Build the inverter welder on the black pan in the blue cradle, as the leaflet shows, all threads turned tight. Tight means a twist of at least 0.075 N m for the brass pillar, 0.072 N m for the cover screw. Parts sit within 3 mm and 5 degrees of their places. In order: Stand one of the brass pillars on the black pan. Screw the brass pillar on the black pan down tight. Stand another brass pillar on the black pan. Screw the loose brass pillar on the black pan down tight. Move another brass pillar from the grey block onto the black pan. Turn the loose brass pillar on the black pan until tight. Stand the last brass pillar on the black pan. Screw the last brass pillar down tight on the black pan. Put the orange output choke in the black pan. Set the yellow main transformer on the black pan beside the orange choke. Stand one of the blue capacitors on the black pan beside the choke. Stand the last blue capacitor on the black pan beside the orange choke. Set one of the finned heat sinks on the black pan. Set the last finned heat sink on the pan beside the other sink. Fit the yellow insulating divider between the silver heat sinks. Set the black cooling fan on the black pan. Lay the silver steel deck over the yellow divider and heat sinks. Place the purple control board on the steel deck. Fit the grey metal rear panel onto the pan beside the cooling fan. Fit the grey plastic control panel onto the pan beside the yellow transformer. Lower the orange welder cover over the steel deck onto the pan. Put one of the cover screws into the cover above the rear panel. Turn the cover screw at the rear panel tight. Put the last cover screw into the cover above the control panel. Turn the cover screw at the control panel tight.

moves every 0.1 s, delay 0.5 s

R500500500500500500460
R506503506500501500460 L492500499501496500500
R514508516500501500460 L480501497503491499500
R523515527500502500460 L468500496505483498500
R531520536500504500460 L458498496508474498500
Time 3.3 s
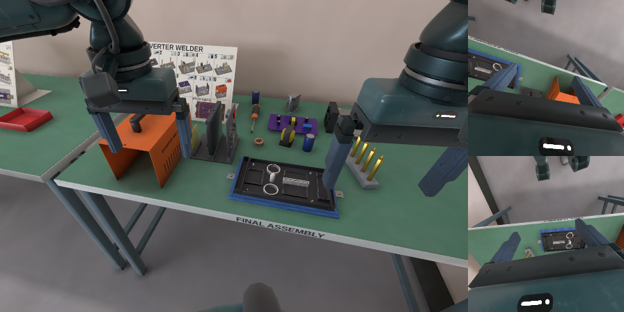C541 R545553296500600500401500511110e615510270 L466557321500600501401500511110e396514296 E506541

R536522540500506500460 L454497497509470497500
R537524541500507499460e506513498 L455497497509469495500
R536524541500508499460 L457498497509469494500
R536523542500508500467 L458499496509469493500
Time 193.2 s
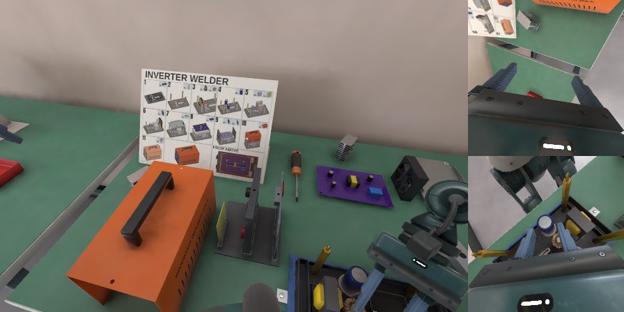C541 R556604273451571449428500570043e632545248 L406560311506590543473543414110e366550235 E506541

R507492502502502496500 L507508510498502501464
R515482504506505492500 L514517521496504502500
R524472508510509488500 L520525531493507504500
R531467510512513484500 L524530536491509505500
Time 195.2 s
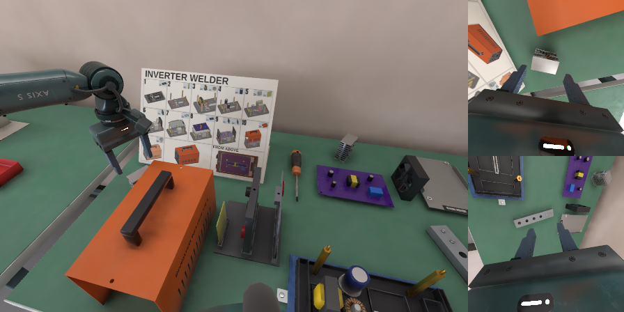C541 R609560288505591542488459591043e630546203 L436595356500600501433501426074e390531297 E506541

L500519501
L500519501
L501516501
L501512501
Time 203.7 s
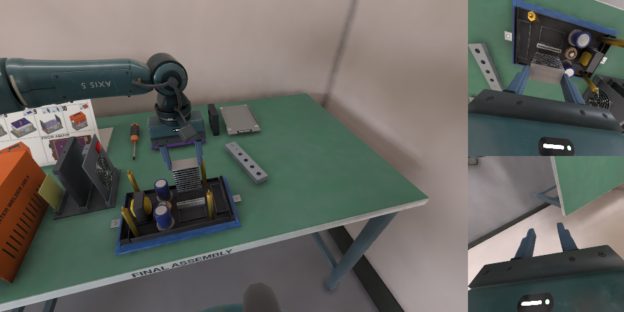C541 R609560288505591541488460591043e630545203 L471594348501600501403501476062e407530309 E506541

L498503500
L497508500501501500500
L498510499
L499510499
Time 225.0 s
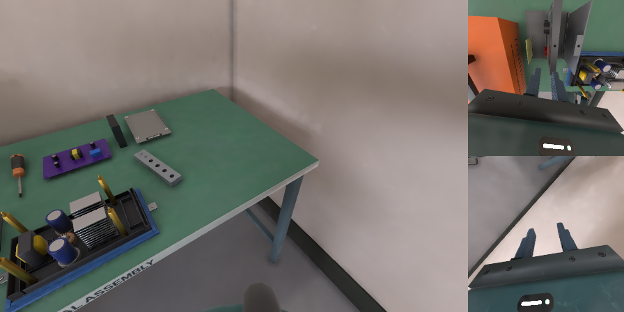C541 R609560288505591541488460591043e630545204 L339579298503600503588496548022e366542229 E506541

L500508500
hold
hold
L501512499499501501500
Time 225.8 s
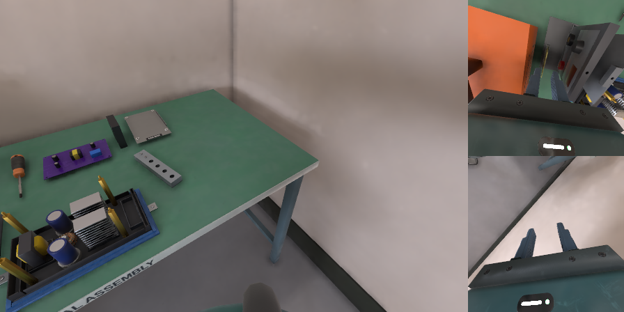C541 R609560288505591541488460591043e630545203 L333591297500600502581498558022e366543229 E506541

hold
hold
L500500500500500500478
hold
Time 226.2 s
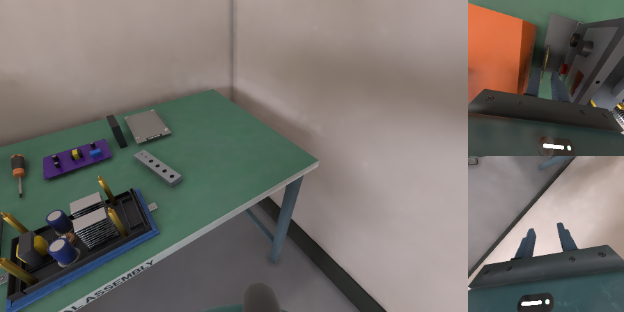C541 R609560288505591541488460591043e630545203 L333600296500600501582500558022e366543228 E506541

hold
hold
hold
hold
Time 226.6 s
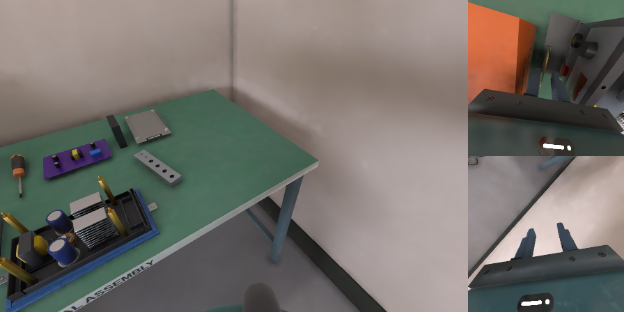C541 R609560288505591541488460591043e630545203 L333601296500600501582500558019e366543228 E506541

hold
hold
L500490500
L500481500
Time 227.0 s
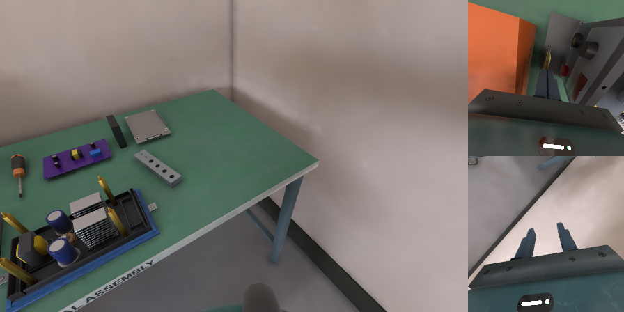C541 R609560288505591541488460591043e630545203 L333601296500600501582500558001e366543228 E506541

L500479499e500501500
L500482499e499503503
L500489500
hold
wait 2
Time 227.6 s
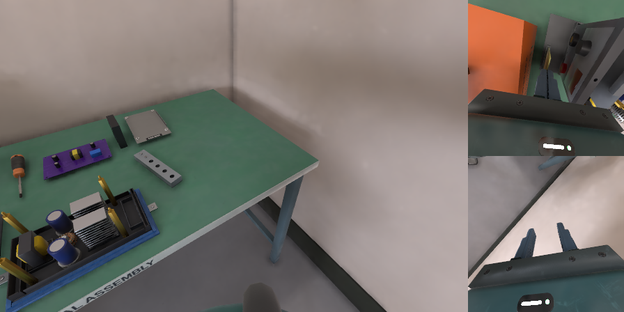C541 R609560288505591541488460591043e630545203 L333594296500600501582500558001e366543228 E506541

hold
hold
L500501500
hold
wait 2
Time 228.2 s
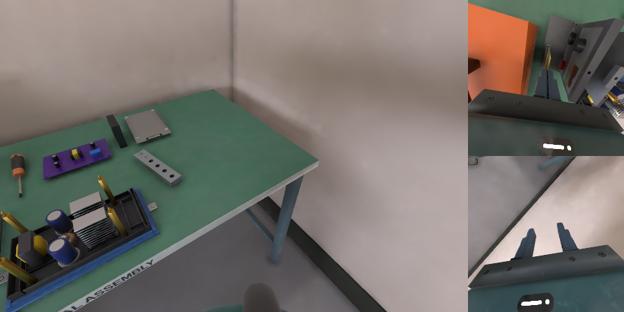C541 R609560288505591541488460591043e630545204 L333592296500600501582500558001e366543228 E506541

L509492493
L520485484500502500500
L533482476500511500500
L544483473500521500500
Re500500501 L551484481499529500500e510487470
L555485492499534499500e506485482
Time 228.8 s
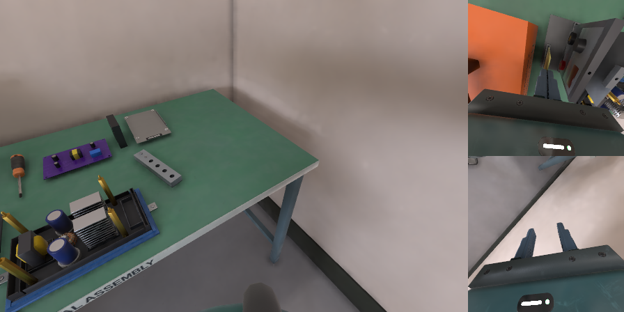C541 R609560288505591541488460591043e630545203 L334592296500600501582500558001e367543227 E506541

Re500500499 L557487506500535499500e501488498
L557488516500535499500e496489511
L555488524499533499500
L554488529500530499500
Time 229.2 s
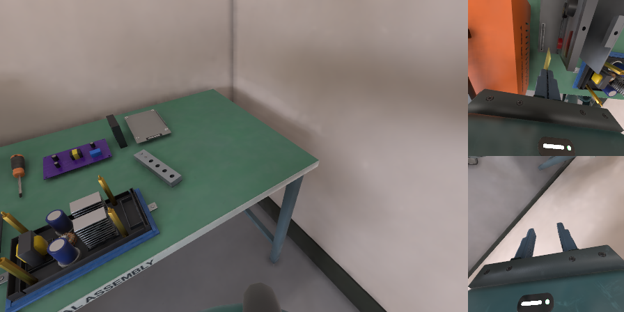C541 R609560288505591541488460591043e630545204 L346585287499600501590500544001e369544216 E506541

L551489533500528499500
L548490535500526499500
L547492537500525499500
L545493539500524500500
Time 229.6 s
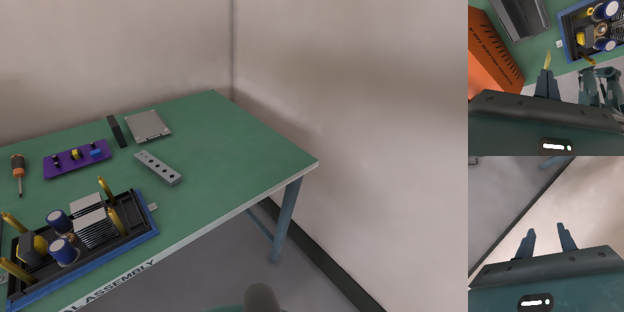C541 R609560288505591541488460591043e630545204 L374578289499600501599501488001e369537217 E506541

L543495540500523500500
L541499539501523500500
L530507530501518499500
L519516520500513499500
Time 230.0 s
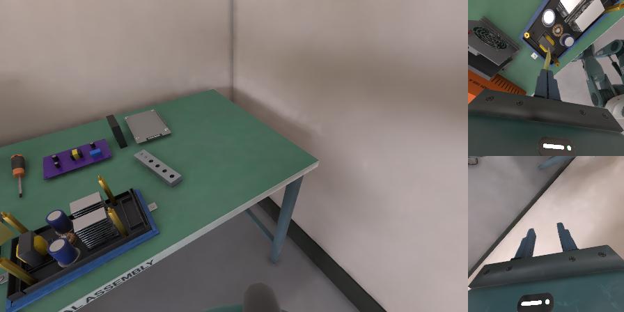C541 R609560288505591541488460591043e630545204 L396573303500600501586501448001e365538240 E506541

L508529510500507500500
L502538503
L500535500
L500526499
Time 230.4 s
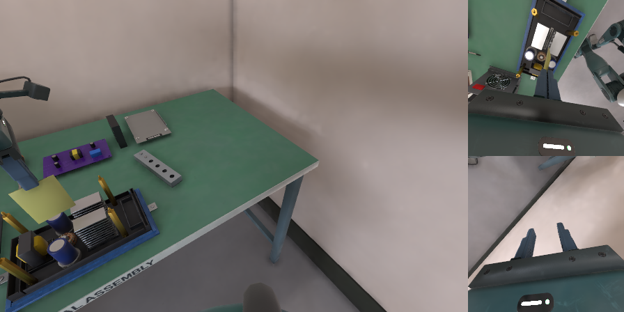C541 R609560288505591541488460591043e630545203 L412572318500600501566501424001e368539261 E506541

L500514500
hold
L500500500
hold
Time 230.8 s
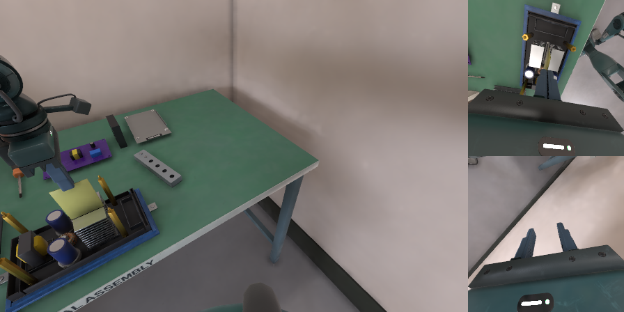C541 R609560288505591541488460591043e630545203 L418586324500600501556501417001e370542267 E506541

L500501500
L500505500
L500509500500499500500
L500509500
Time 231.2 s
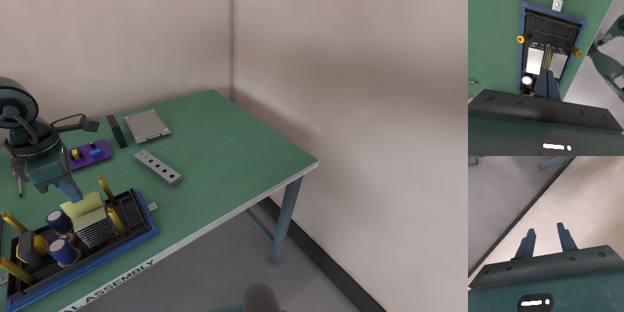C541 R609560288505591541488460591043e630545203 L418591324500600501556501417001e370543266 E506541

L499508501
L500508501
L500509500
L500510500
L500510500
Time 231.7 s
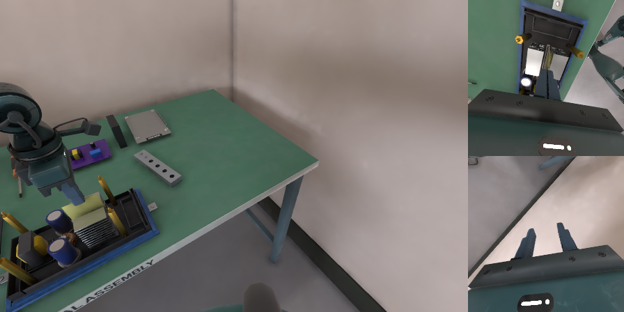C541 R609560288505591541488460591043e630545203 L418594324500600501556501417001e370543266 E506541

L500506500
hold
hold
L500503499500500500510
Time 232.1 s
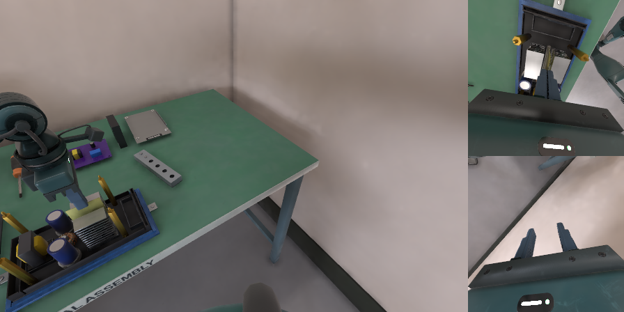C541 R609560288505591541488460591043e630545203 L418598324500600501557501418001e370544266 E506541

L500503499500500500509
hold
hold
L500498500
L500491500
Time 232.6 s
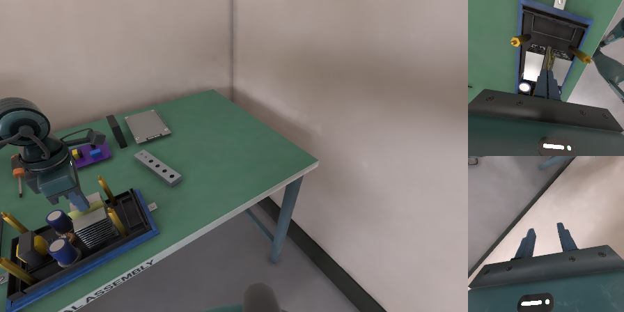C541 R609560288505591541488460591043e630545204 L418599325500600502557501418001e369544266 E506541

L500484500
L500481500
L500483500
L500490500
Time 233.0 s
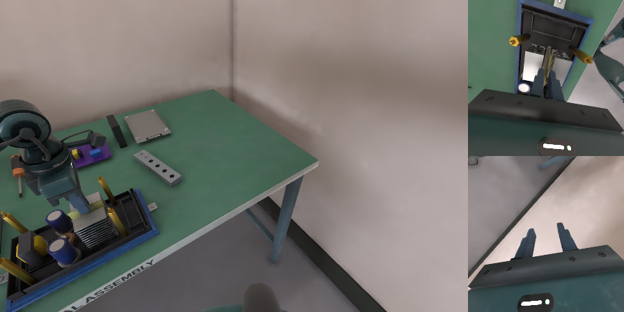C541 R609560288505591541488460591043e630545203 L418599324500600501557501418010e369544266 E506541

hold
hold
hold
B503502500
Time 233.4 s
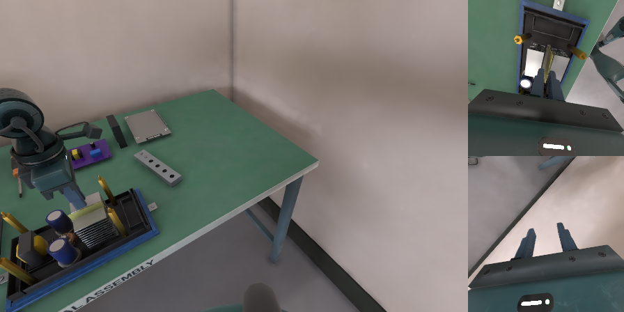C541 R609560288505591541488460591043e630545204 L418593324500600502557501418010e369543266 E506541

B509508500
B518516500
B527523500
B533528500
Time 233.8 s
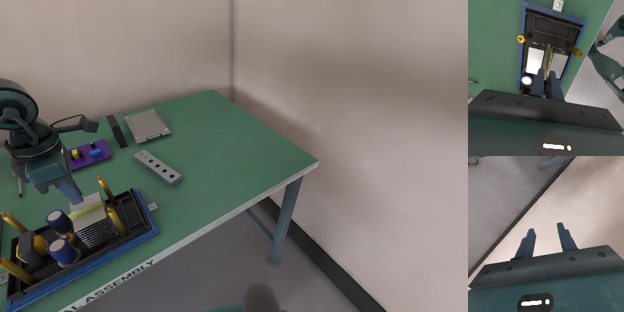C541 R609560288505591541488460591043e630545204 L418591324500600501557501418010e369543266 E506541

B536530500
B535530500
B532528500
B527523500
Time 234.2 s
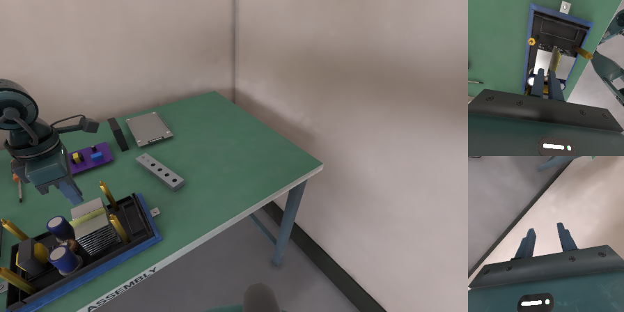C541 R609560288505591541488459591043e630545204 L418591324500600502557501418010e369543266 E506541

B519516500
B509508500
hold
hold
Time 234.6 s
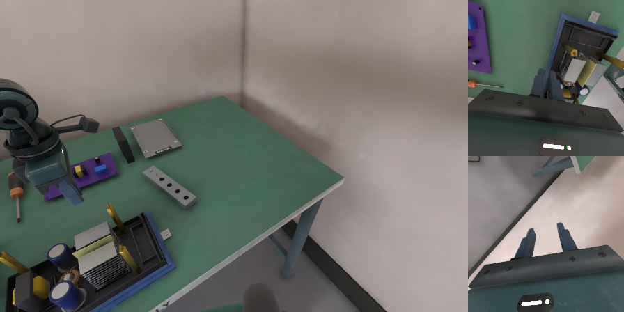C541 R609560288505591541488460591043e630545203 L418591324500600501557501418010e370543266 E506541

hold
hold
hold
hold
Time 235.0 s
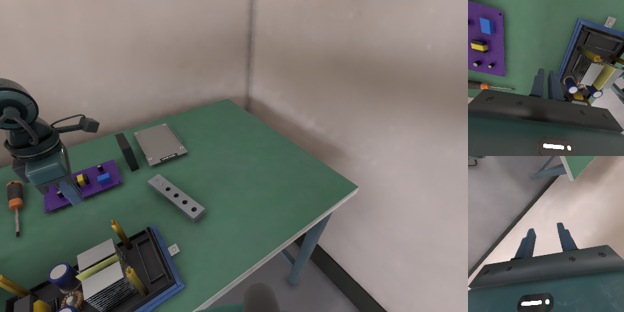C541 R609560288505591541488460591043e630545203 L418591324500600501557501418010e370543266 E506541

L500497511500508500529
L499494523500517500500
L498491536500525500500
L497488545500531501500
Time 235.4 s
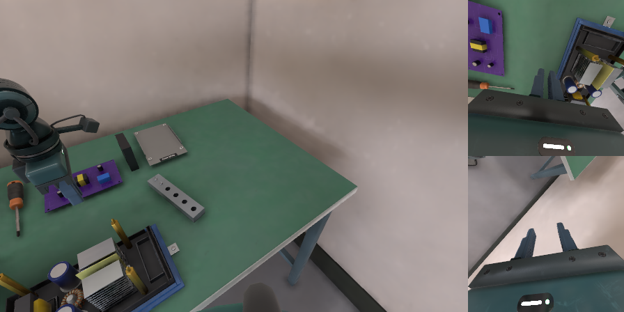C541 R609560288505591541488460591043e630545204 L418591324500600501556501417010e370543266 E506541

L497489550500534501500
L496491552500535500500
L495495553501535500500
L495499553501535501500
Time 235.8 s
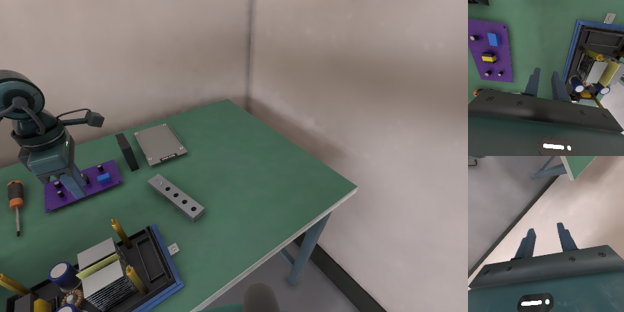C541 R609560288505591541488460591043e630545204 L417589333501600501536501407033e372544273 E506541

L495503554501535501500
L495507553501534500500
L495510547501531501500
L496511542501528501500
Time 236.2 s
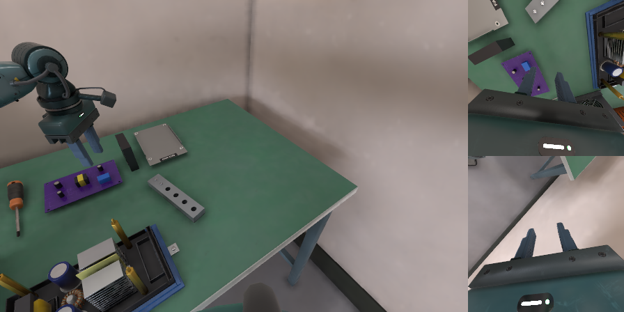C541 R609560288505591541488460591043e630545203 L416585356501600501485501401039e383545289 E506541

L497511534501524501500
L498510524501519501500
L498507515501513501500
hold
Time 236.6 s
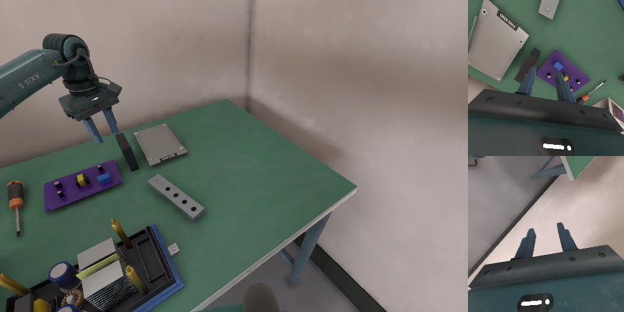C541 R609560288505591541488460591043e630545203 L414587375501600500444501417039e394545301 E506541

hold
hold
hold
hold
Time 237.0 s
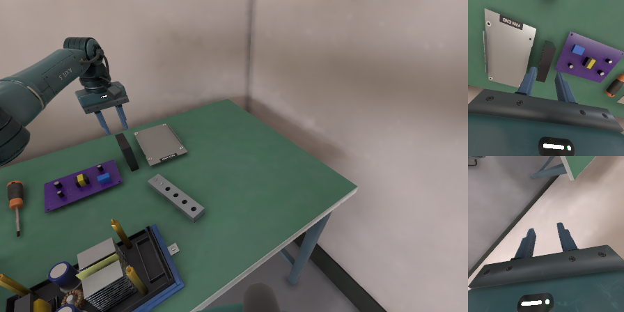C541 R609560288505591541488460591043e630545203 L413592388500600500419500442039e415542313 E506541

hold
L501500499
hold
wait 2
L500509499500501499500
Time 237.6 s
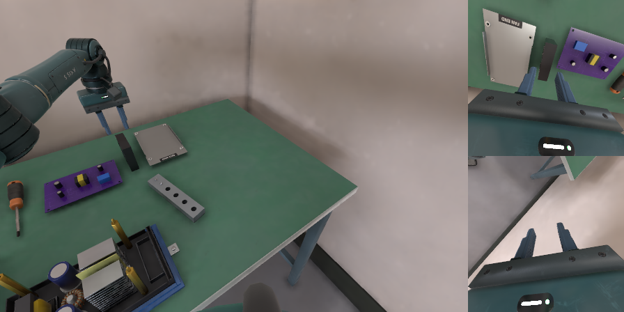C541 R609560288505591541488460591043e630545203 L413592389500600501418500442039e416542313 E506541

L501517499
L501522499499500499500
L501523499
L501520499
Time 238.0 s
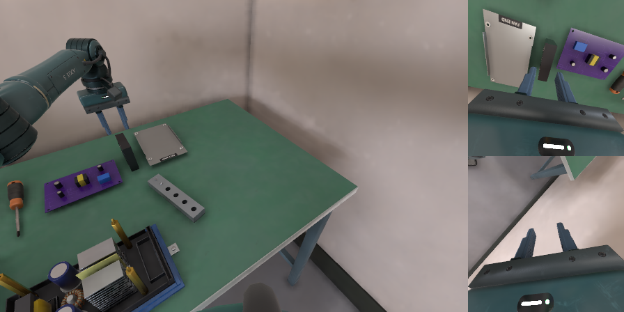C541 R609560288505591541488460591043e630545203 L413592389500600501419500442039e415542313 E506541

L500514500
L500508500
hold
hold
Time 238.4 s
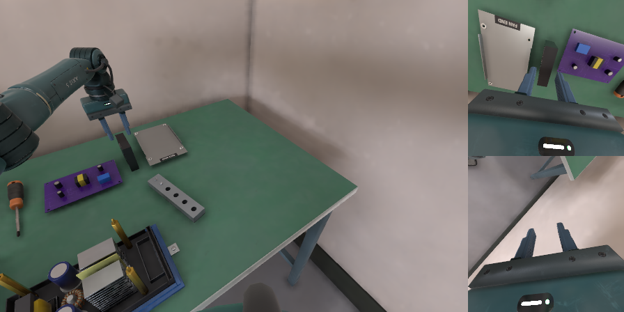C541 R609560288505591541488460591043e630545203 L414598388501600500418501443039e415545313 E506541

L500500500500500500461
hold
hold
hold
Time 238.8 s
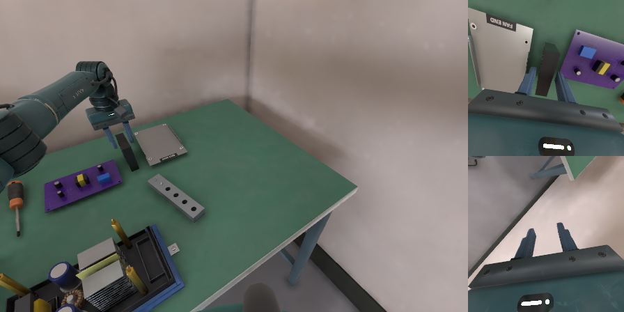C541 R609560288505591541488460591043e630545203 L414605388501600500418501443039e415548313 E506541

hold
hold
hold
hold
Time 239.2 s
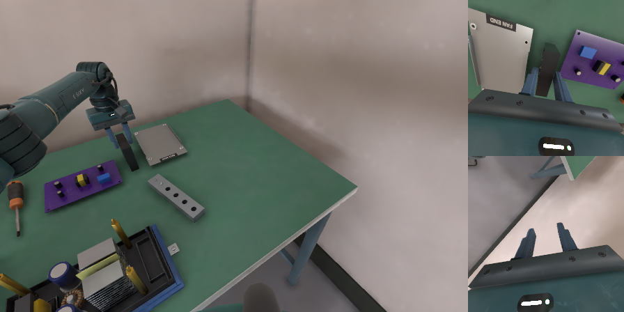C541 R609560288505591541488460591043e630545203 L414605388501600500418501443025e415548313 E506541

L500493500
L500486500
L500484500
L500487500
L499492500
hold
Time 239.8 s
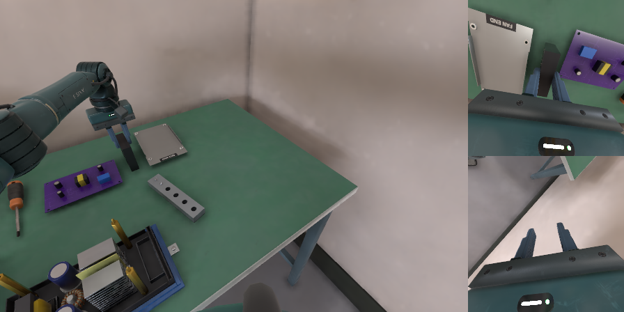C541 R609560288505591541488460591043e630545203 L414604388501600500418501443025e415548313 E506541

hold
hold
L506495490
L511489480
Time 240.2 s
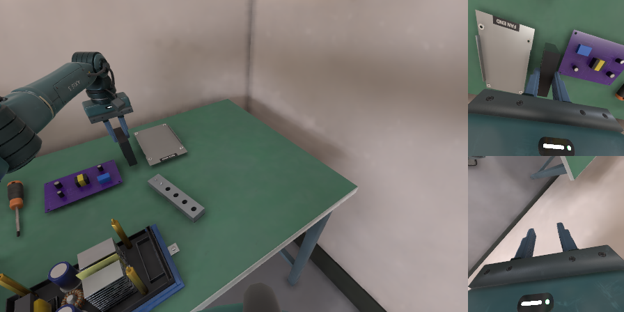C541 R609560288505591541488460591043e630545203 L414598388501600500418501443025e415545313 E506541

L516486470
L523485463
L528486458
L531486455
L532486454499501499500
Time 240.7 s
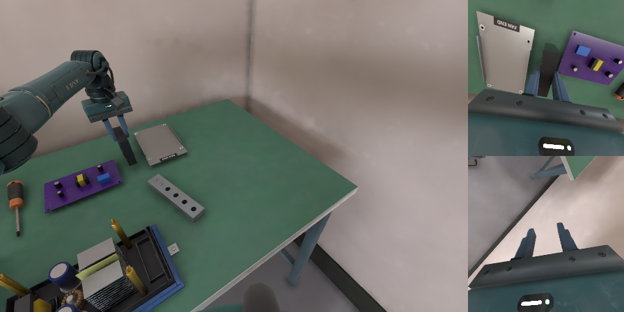C541 R609560288505591541488460591043e630545203 L415597385501600500418501443025e407546309 E506541

L533486453
L531486452
L529486451e489495489
L527485451e492493492
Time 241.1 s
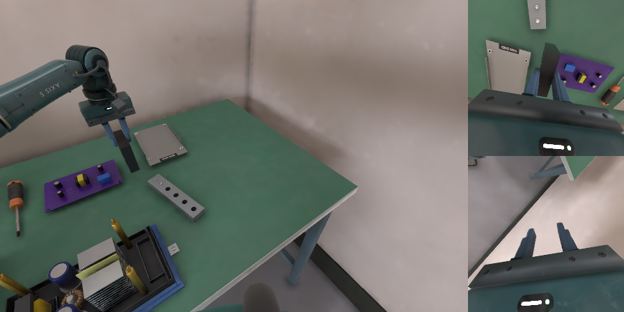C541 R609560288505591541488460591043e630545203 L424591372501600501418501443025e396547302 E506541

L525483450
L522482448
L519481449
L516482449
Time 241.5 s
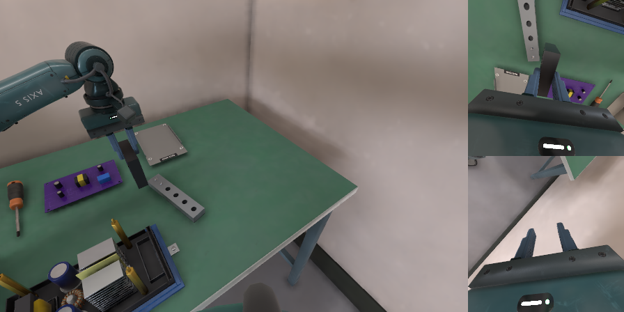C541 R609560288505591541488460591043e630545203 L439585348501600501418502443025e387546294 E506541

L514482450
L510486459499501499500
L506494472
L503509484
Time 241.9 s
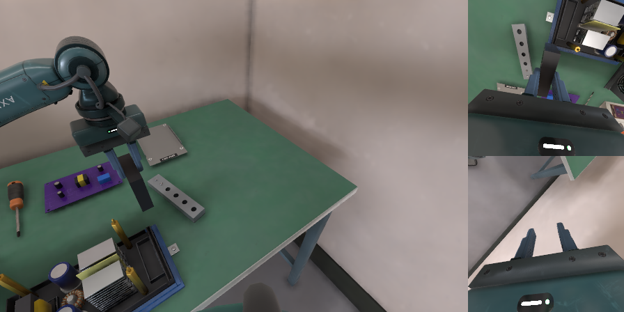C541 R609560288505591541488460591043e630545203 L449578327501600501418502443025e384544291 E506541

L501524494
L501536499e495510493
L501543500
L501539500
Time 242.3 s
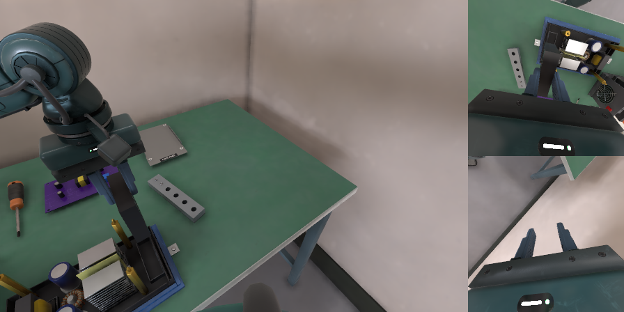C541 R609560288505591541488460591043e630545203 L454572307502600501417502444025e383541290 E506541

L500530500
L500518500
hold
hold
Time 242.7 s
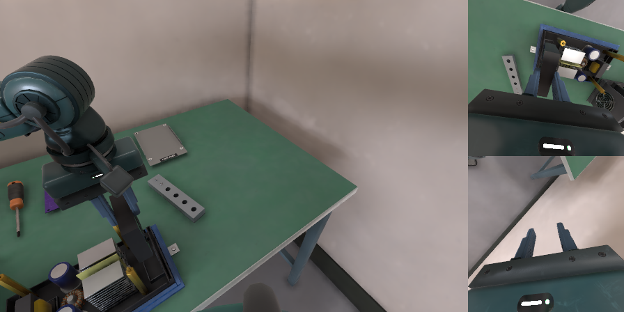C541 R609560288505591541488460591043e630545203 L454583305502600500417502444025e381546288 E506541

hold
hold
L500505501500500501500
L499510502500500502500
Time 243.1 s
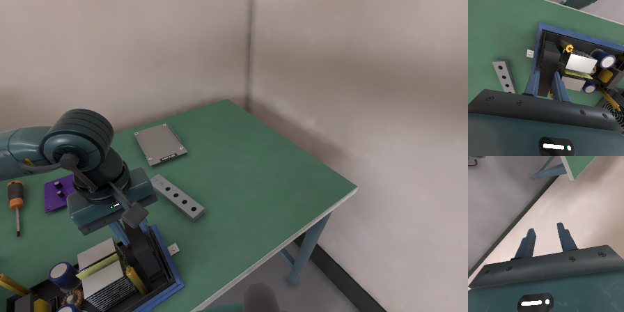C541 R609560288505591541488460591043e630545203 L454595305502600500417502444025e381549286 E506541

L499511501
L500510500
L500510500
L500510500
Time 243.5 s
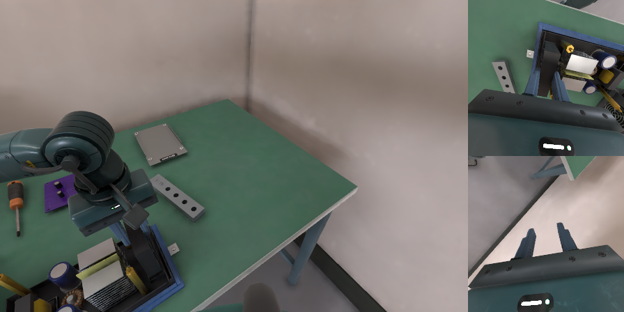C541 R609560288505591541488460591043e630545203 L454596305502600500417502444025e381550287 E506541

L500506500
hold
hold
L500502500500499500510
